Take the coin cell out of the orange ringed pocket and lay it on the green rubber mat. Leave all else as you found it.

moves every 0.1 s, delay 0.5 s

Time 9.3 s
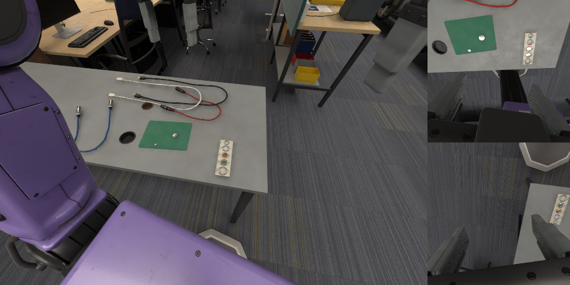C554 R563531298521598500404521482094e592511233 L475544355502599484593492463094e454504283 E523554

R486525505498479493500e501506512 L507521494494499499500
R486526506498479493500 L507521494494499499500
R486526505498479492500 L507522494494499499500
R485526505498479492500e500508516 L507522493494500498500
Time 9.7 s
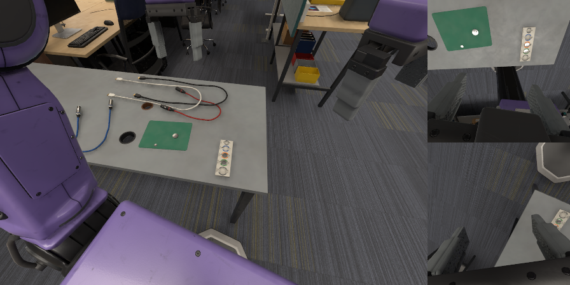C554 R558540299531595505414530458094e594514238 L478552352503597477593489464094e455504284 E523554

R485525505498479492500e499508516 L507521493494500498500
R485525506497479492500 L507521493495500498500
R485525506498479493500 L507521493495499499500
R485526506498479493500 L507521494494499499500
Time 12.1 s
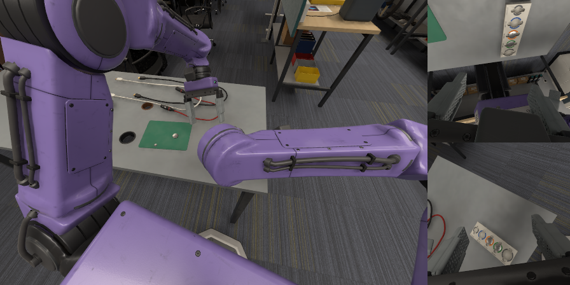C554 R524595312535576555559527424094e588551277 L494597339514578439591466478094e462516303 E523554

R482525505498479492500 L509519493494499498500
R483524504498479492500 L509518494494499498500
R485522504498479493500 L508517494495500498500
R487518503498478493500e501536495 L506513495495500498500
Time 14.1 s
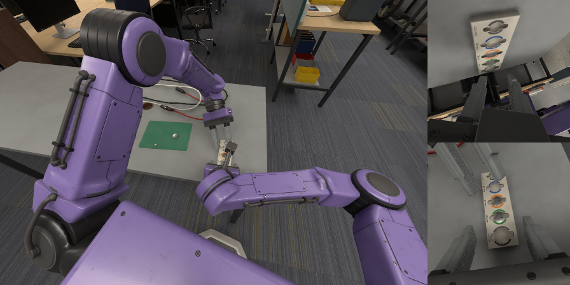C554 R507624314510574566599500485070e586591279 L510618328520564425589456486036e470529313 E523554

hold
R500500500500500500473
hold
hold
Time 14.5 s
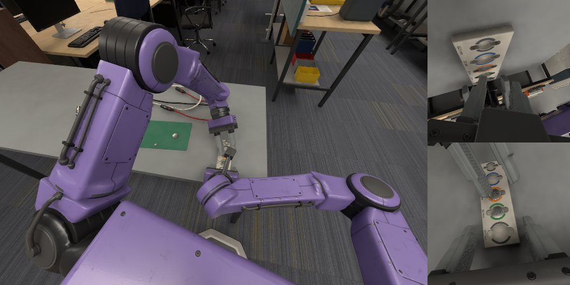C554 R508629314510574566599500485070e586593278 L513623326520563425589456487036e472531314 E523554

hold
hold
hold
L499501500
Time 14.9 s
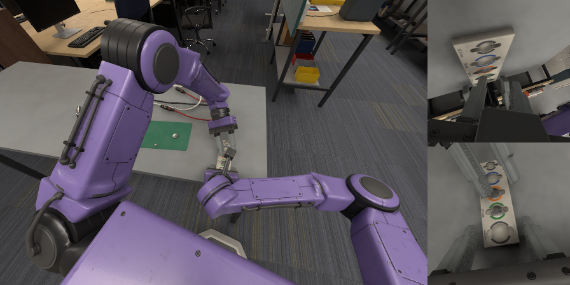C554 R508629314510574566599500485051e586593278 L513623326520564425589456487036e472531314 E523554

L499502501500501500500
L499504501
L499504501
L499503500
L499502499
L499502499
hold
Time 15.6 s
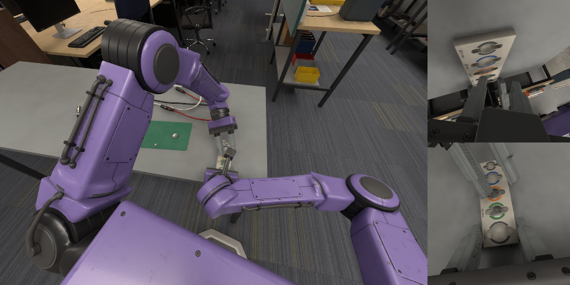C554 R508629314510574566599500485051e586593278 L512624327520564425589456486036e472531314 E523554

L500502500
L500502500
L500503500
L500500500
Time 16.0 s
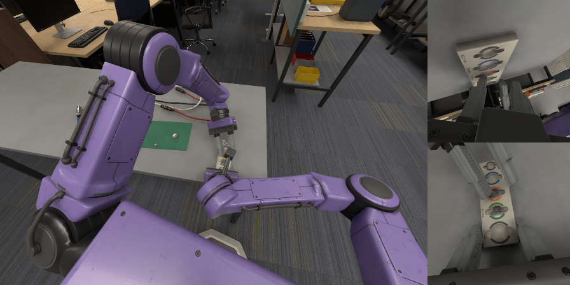C554 R508629314510574566599500485051e586593278 L512625327520564425589456486036e473532315 E523554

hold
hold
hold
hold
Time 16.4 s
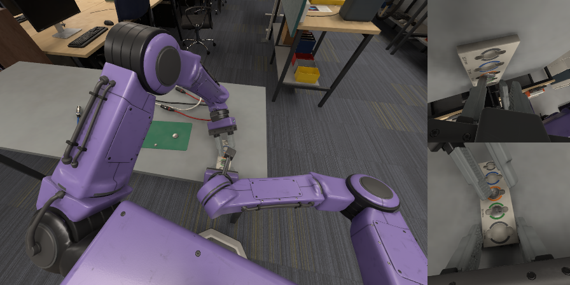C554 R508629314510574566599500485051e586593278 L512625327519564425589456486035e473532315 E523554

hold
L499500500499501494500
L498499500498501488500
L497499501497501484500
L498499501497500484500
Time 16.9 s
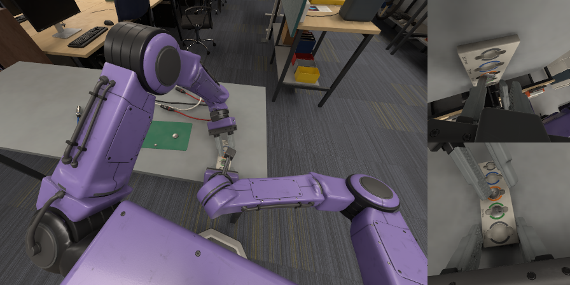C554 R508629314510574566599500485051e586593278 L512625327519564425589456486036e472532315 E523554

L500499500498500486500
L502499500499500489500
L504500499
L505500499499500497500
L506500498
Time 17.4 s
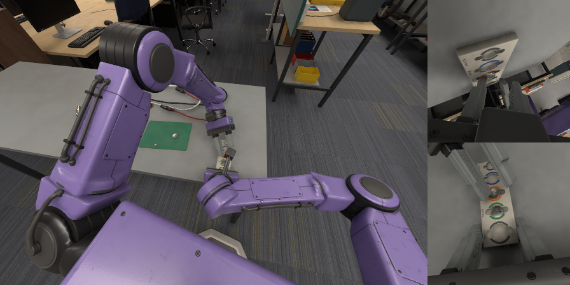C554 R508629314510574566599500485051e586593278 L511625327527558423582444486035e467533318 E523554

L506499499
L506498499
L505498499
L504497499
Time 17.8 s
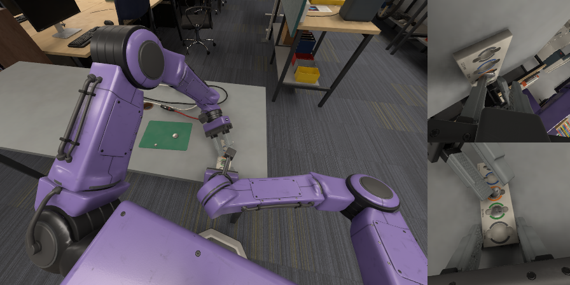C554 R508629314510574566599500485051e586593278 L512624327533554423575435487036e464534320 E523554

L503497499
L502497499501500505500
L501497500502500510500
L498498500503500516500e518492487
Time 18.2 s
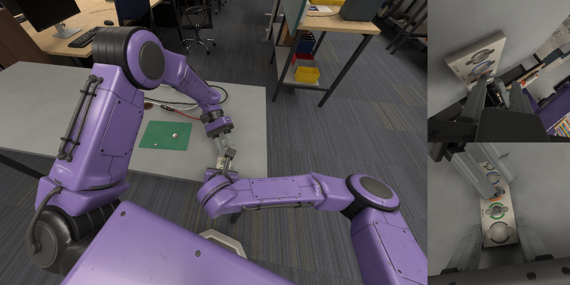C554 R508629314510574566599500485051e586593278 L513624326534553422574434487036e465534320 E523554

L495500501504500519500
L494502501504500522500
L495504501504500523500
L496506501504500523500
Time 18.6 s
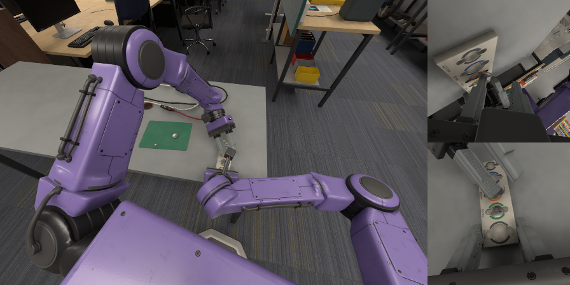C554 R508629314510574566599500485051e586593278 L514623326532554423576437487036e466533318 E523554

L498508500504500523500
L500509500504500523500e519509495
L501510499504500521500e512510500
L501507500503500514500e505507502
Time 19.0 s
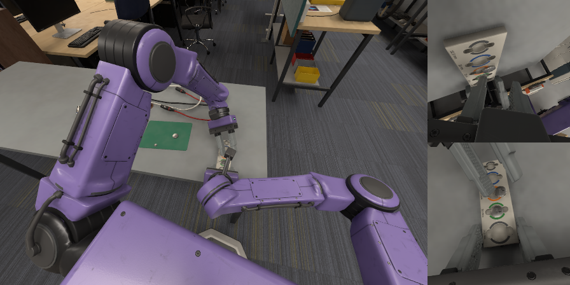C554 R508629314510574566599500485051e586593278 L513623327518564425589457485036e473531314 E523554

L500504500501500507500
hold
hold
hold
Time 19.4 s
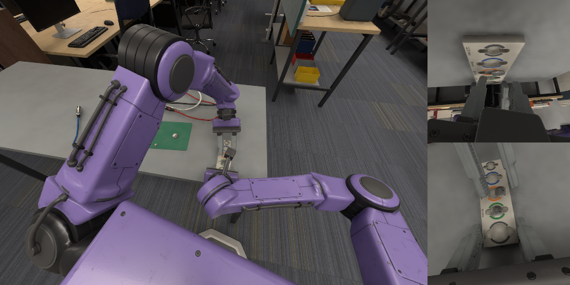C554 R507629314510574566599500485051e586593278 L512626327499570428598485484036e480534311 E523554

L499500500501500500497
hold
L499499500501500500497
L499499500500500500500
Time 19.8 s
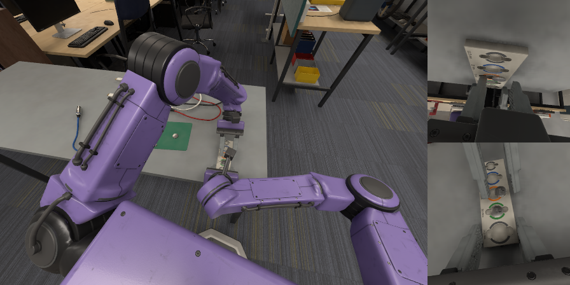C554 R508629314510574566599500485051e586593278 L512627327492570429598495483036e481535312 E523554

L500500500500500500497
L500500500
L500500500500500500497
hold
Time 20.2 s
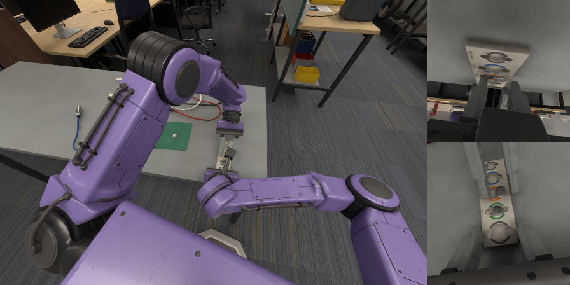C554 R508629314510574566599500485051e586593278 L512627327492571430598495483030e481534312 E523554

L500500500500500500497
hold
L500500500500500500497
hold
